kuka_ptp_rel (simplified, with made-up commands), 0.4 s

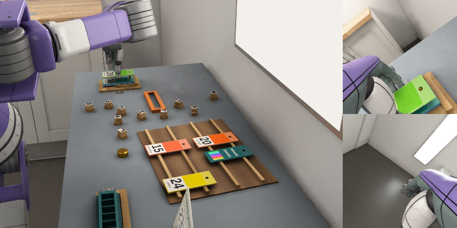R joints 154 26 -78 132 -86 100 -74, 355 -9 281, 0 0 -100, 100 0 0, 96, tips 15 -12 123, 21 106 124, 4 106 125, -13 107 122. L joints 113 115 112 84 -80 -41 -26, -459 425 52, -1 0 -100, 100 0 -1, 46, tips 15 -16 125, 24 -77 125, 6 -77 125, -10 -42 58. Torso joints 356. Base. Camera 904 380 532, -89 15 -43, 18 98 -3

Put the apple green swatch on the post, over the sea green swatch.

L: PTP_REL {A1 0.34, A2 0.19, A3 -0.02, A4 -0.55, A5 -0.28, A6 0.35, A7 0.39}
L: GRIP(31.6)
